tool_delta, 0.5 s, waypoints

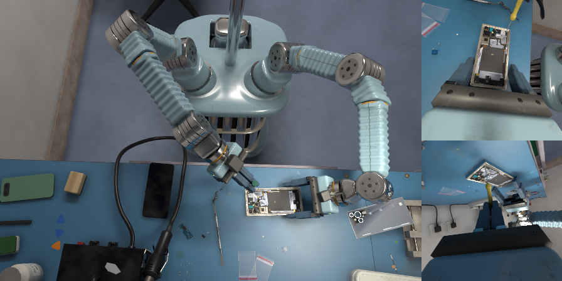R 118 831 174, 69 54 -48, 58 0 82, 8. L 238 907 146, -74 67 -2, -3 0 100, 77. Camera 930, 1 94 34, 100 -1 0

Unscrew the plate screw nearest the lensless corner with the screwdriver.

R502497503469501480492 L500500500500500500490
